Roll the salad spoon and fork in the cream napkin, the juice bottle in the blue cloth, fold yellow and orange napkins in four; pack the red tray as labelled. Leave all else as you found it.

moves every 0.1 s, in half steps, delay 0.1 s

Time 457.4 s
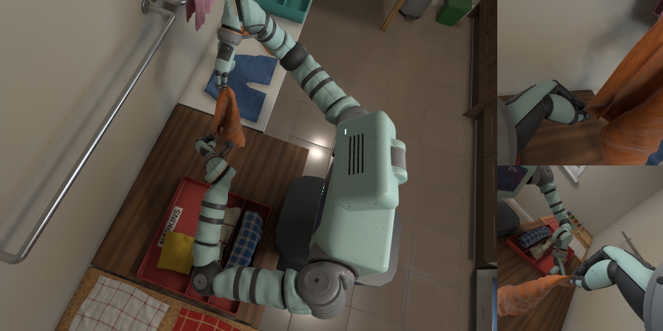C567 R493660379493599487467486407000t513534605i517540605m505537605e548671420 L483712363531559575595489469000t512464604i519460605m502463605e488706252

R507502514495502504500 L495478475482502502500
R507502514495502504500 L497478476480502501500
R506502516495502504500 L497476479480504501500
R505502515495502504500 L495474478482504502500
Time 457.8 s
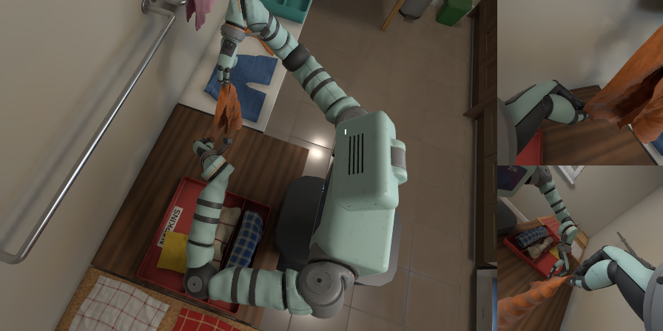C567 R494661383490598483466481408000t513534605i517540605m505537605e551674422 L482708358531570565594486470000t512464604i519460605m502463605e484697251

R506504513494504506500 L495476478483502501500
R507506512494504506500 L495476478482502502500
R505504511497502505500 L496474481482504502500
R505504511495502504500 L496474481480504501500
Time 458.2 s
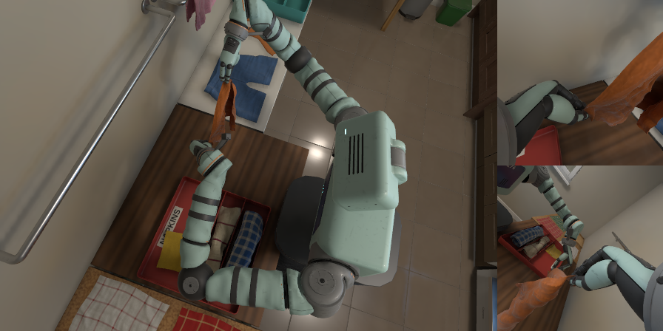C567 R494663386485597479465475410000t513534605i517540605m505537605e554678424 L481703353531578554594483470000t511464604i519461605m502462605e482687251

R505508511495502504500e503524499 L496474481480504501500
R505508511495504504500 L498472482482504502500
R504508508495504504500 L497472483483504501500
R504508508495502504500 L498472484483504501500
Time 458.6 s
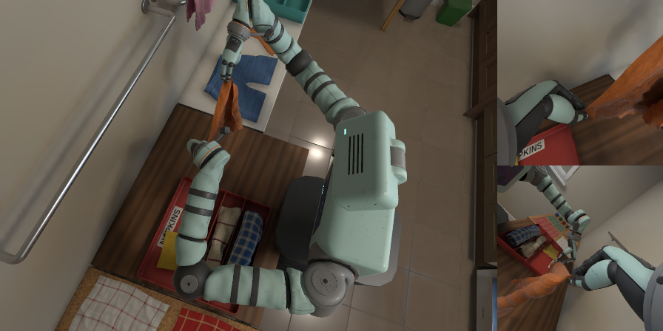C567 R495665389482595475464470412000t513534605i517540605m505537605e556683424 L480698349532586541593480470000t511464604i519461605m502462606e480677252

R504510508495502504500 L498472484482504502500
R504514508495504504500 L499474487482504502500
R504516508495504504500 L498474489482504502500
R503516509495504504500 L499474490480504501500
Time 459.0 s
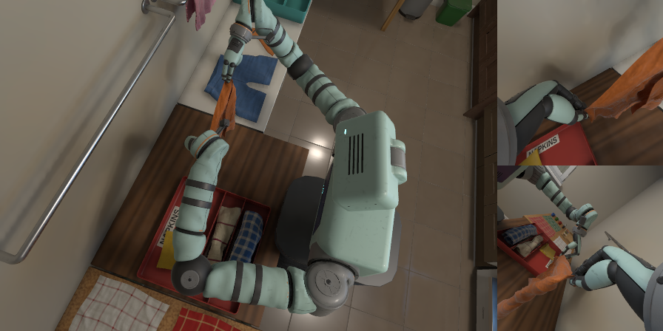C567 R495668391478593472462465414000t513534605i517540605m505537605e559688425 L479693347532591527592477470000t511463604i519461604m502462606e481668254

R504518508495502504500 L499476490480504501500
R504520505493502503500 L501476491482504502500
R502520504493504503500 L503474492482506502500
R503518502495504504500 L502474494482506502500
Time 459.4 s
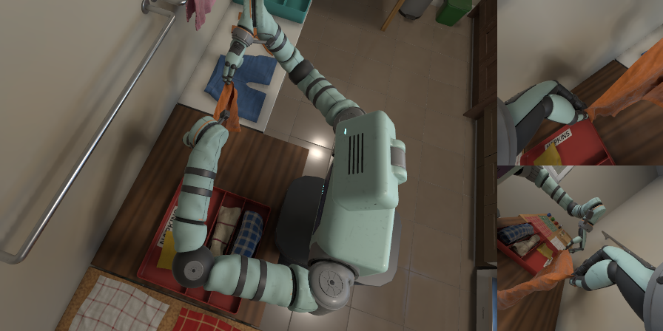C567 R495673393476592468462461416000t513534605i517540605m505537605e561694424 L478689345531594514592474470000t511463604i519461604m502462606e482659258

R503518502495504504500 L501474496482504502500
R501520503494504506500 L502474497482504502500
R502520501495502504500e500534486 L502474497483506501500
R503518499495502504500 L502474497484506502500
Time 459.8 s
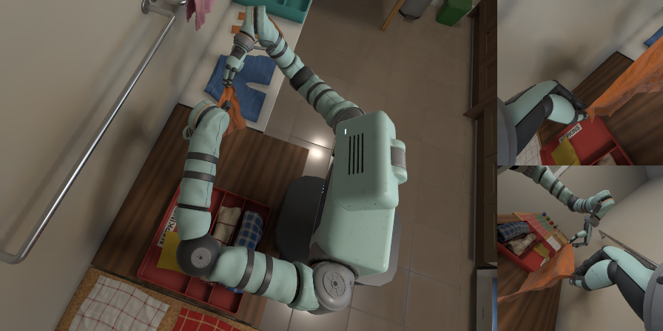C567 R495678394471589464461455420000t513534605i517540605m505537605e564701423 L479683344530595497591470471000t511463604i519461604m502461606e485651264

R501510498 L502484497489504502500
hold
hold
hold
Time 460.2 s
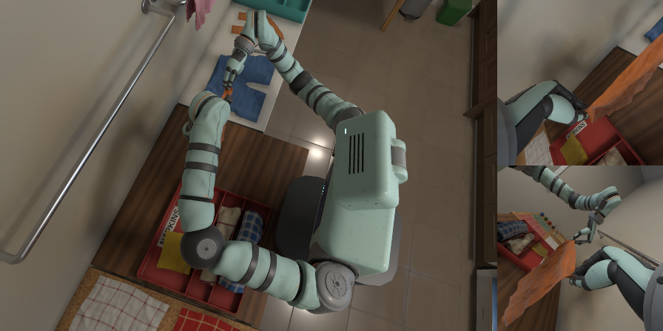C567 R495681394469588463461453421000t513534605i517540605m505537605e564705421 L479681344529595490590469471000t511463604i519461604m502461606e487647267

hold
L502496497
hold
hold
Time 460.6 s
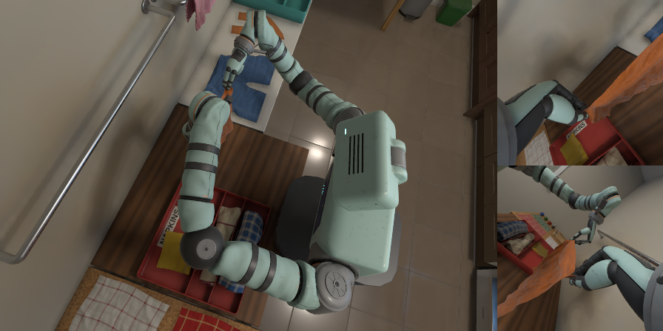C567 R495681394469588463461453421000t513534605i517540605m505537605e564705421 L479681344529595490590469471000t511463604i519461604m502461606e487647267

R485502505 L483502503
R466508511501500498500 L467508514
R462510514 L465514517
R470510513503500499500 L470514513
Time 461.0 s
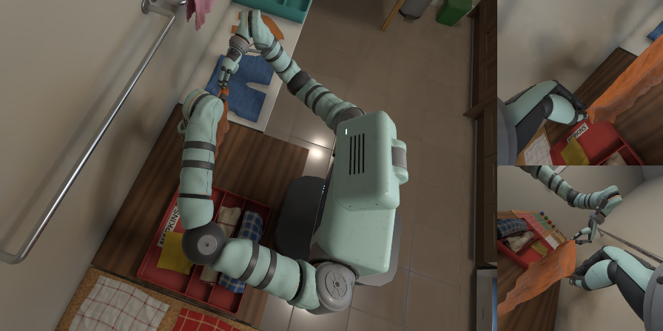C567 R490682396470588463461453421000t513534605i517540605m505537605e562705421 L474682346530595490590469471000t511463604i519461604m502461606e487649270

R476512511 L476514511
R481512507504502501500 L483514508
R488514504 L487516506
R492516502 L491516503
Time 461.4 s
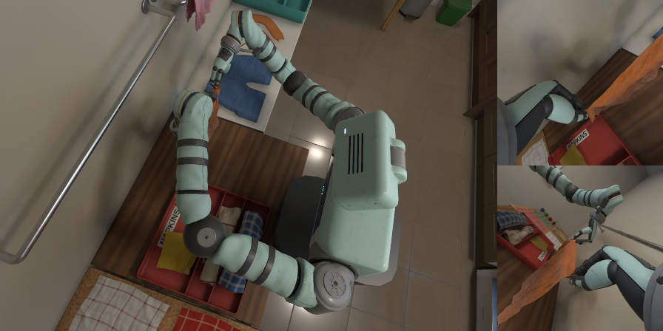C567 R485686399470589465460455420000t513534605i517540605m505537605e558704419 L469686349530595490590469471000t511463604i519461604m502461606e488653273

R496516499 L497518501
R501518498503500499500 L501520498502500501500
R508522496 L508522496503500502500
R513524494 L513522492502500504500
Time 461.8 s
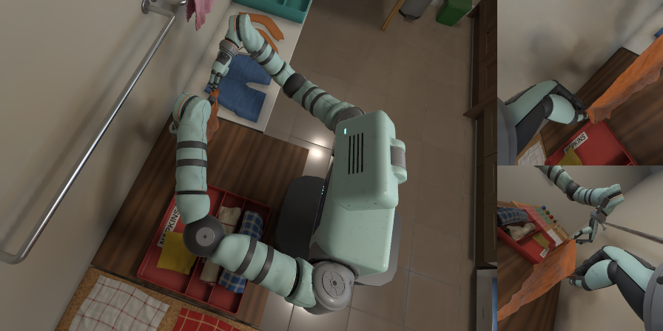C567 R484691400471589466460456420000t513534605i517540605m505537605e558706418 L468691350529595491590469470000t511463604i519461604m502461606e487656274

R517522492e511526491 L518522490501500503500
R520518492 L521520490501500503500e494520491
R523514491 L524514489502500504500
R527512489 L527510489502498504500
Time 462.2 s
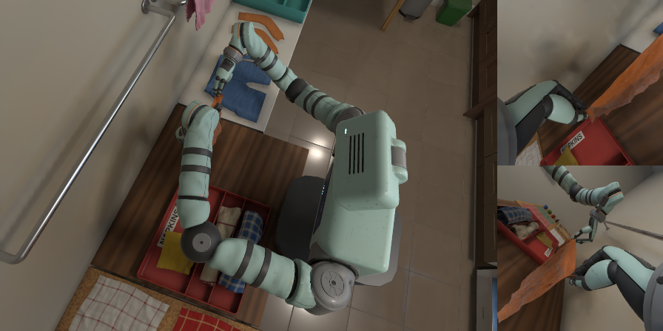C567 R488696398470589466460456420000t513534605i517540605m505537605e561711417 L472696349527596492591472470000t511463604i519461604m502461606e485659271

R529508488 L529508488501500503500
R531506489 L529508488501500503500
R528508490 L527508489501500503500
R524512489 L525510490
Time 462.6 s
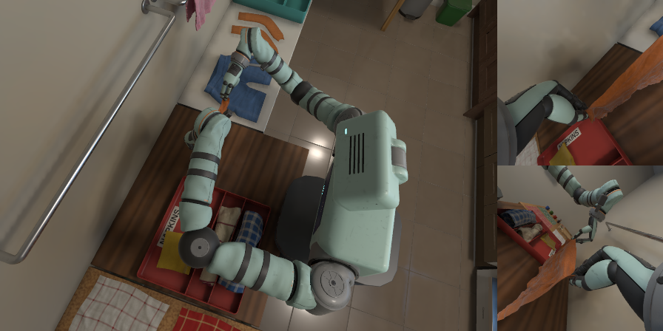C567 R493699397470589466460456420000t513534605i517540605m505537605e567715417 L477699347524597493592475470000t511463604i519461604m502461606e484660268

R523514491 L524514489
R522516493 L521518490
R520518492 L521518490
R521520490e515524488 L521518490
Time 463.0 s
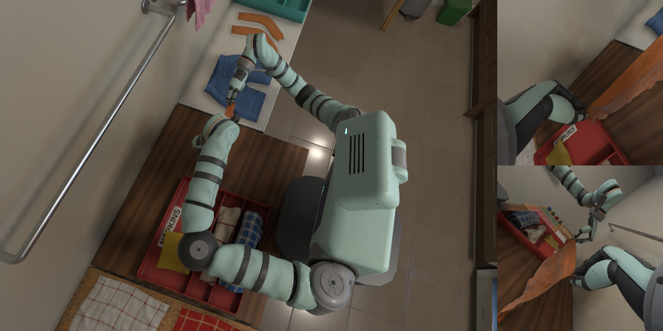C567 R498703395470589466460456420000t513534605i517540605m505537605e572719417 L482703345523597493592476470000t511463604i519461604m502461606e484660267

R522520493e514524485 L520520492
R520520492e517520489 L520522492
R520520492 L520520492
R520520492 L520520492
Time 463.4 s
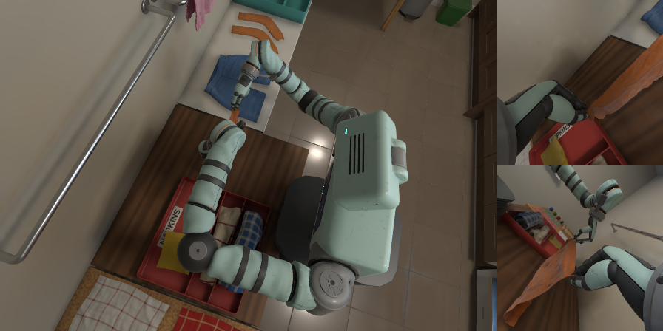C567 R503709393470589466460456420000t513534605i517540605m505537605e577724414 L487709344523597492592475470000t511463604i519461604m502461606e483662266

R522520493 L521518490
R523518491 L521518490
R521518490 L521518490499500497500
R520518492 L523518491e499520502
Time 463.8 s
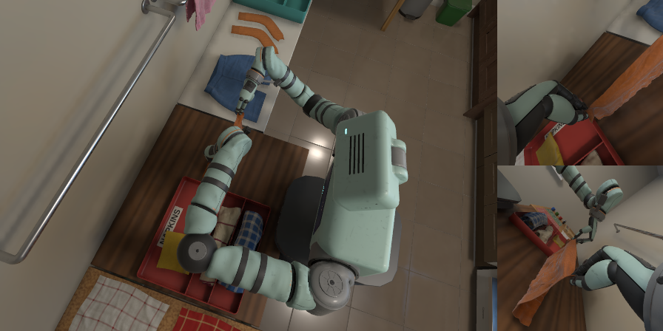C567 R507713392470589466460456420000t513534605i517540605m505537605e582728412 L491713342524597492592475470000t511463604i519461604m502461606e483664266

R522516493 L523518491499500497500
R523516491 L521518490499500494500
R523518491 L523518491
R523518491 L523516491499500497500
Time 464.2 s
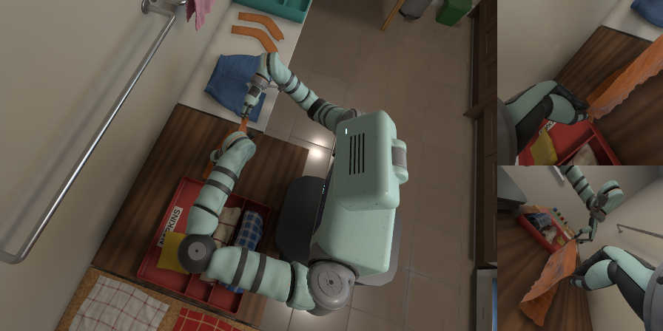C567 R512718390470589466460456420000t513534605i517540605m505537605e587731410 L496718341527596492591472470000t511463604i519461604m502461606e483667266

R523518491e517518482 L521516490499500497500
R523516491 L521518490499500497500
R523516491 L522518493499500497500
R520516492 L522516493499500497500
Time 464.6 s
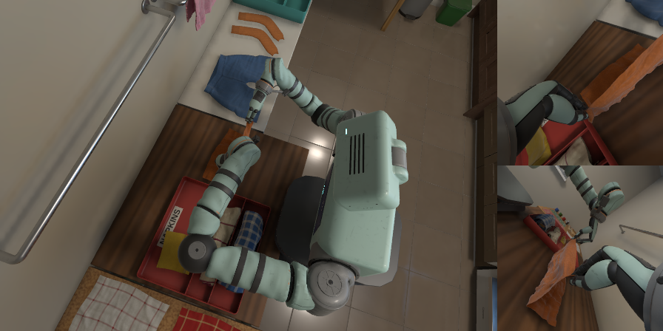C567 R517723389470589466460456420000t513534605i517540605m505537605e592735407 L500723339528595491591470471000t511463604i519461604m502461606e483669266

R513508494 L514508493
hold
hold
hold
hold
